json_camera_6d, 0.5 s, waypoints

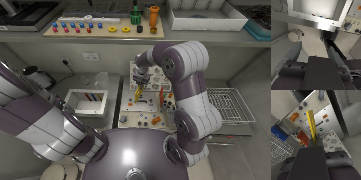R 37 -21 704, 0 56 83, -90 -35 24, 8. L -393 121 573, 0 55 83, 100 2 -2, 94. Base. Camera 901, 0 -56 -83
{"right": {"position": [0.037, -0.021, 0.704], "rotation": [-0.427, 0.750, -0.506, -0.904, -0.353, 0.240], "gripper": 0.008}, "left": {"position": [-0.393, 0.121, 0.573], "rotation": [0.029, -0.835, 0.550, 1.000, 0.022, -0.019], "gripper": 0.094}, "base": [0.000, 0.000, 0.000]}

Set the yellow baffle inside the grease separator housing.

{"right": {"position": [0.033, -0.022, 0.704], "rotation": [-0.427, 0.751, -0.505, -0.904, -0.350, 0.244], "gripper": 0.000}, "left": {"position": [-0.397, 0.121, 0.574], "rotation": [0.029, -0.834, 0.550, 1.000, 0.020, -0.022], "gripper": 0.094}, "base": [-0.008, 0.127, 0.000]}
